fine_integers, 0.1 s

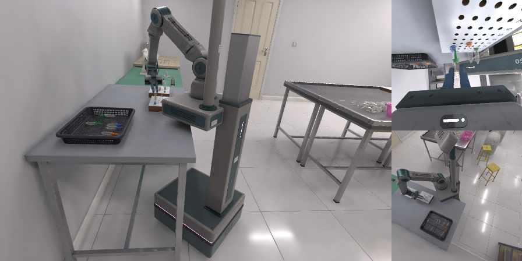R 376 70 112, -71 50 -49, -58 -81 1, 13. Base. Camera -587 969 465, 52 -74 -43, -80 -60 8
37612,6973,11247,-23622,7712,13840,1252,0,0,0

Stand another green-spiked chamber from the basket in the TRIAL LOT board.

37693,6914,10638,-23599,7639,13776,887,-1,3,0
